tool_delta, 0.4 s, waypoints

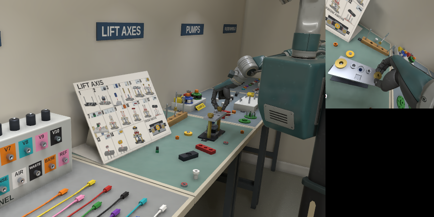R 282 382 1427, 0 100 -2, -75 1 66, 19, tips 15 30 124, 24 65 126, 6 65 126, -10 40 62, -21 40 56. Base. Camera 504, 1 27 96, 100 -5 0

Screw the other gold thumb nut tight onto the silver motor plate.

R500501501499500607485t501513496i499495498m500493497r500501496l500501497
